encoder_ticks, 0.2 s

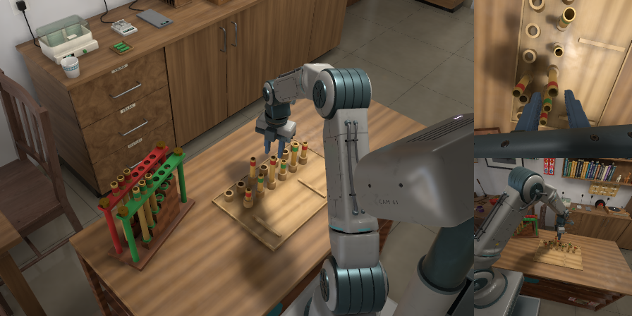R joints 44 37 13 93 -10 51 -132, 513 -315 169, 0 0 -100, -97 -25 0, 32. Torso joints 595. Base. Camera -96 516 1119, 49 -53 -69, -74 -68 0
2545,2474,2191,3106,1934,2624,551,32,595,0,0,2048

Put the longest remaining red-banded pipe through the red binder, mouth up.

2543,2487,2189,3113,1930,2605,554,32,595,0,0,2048
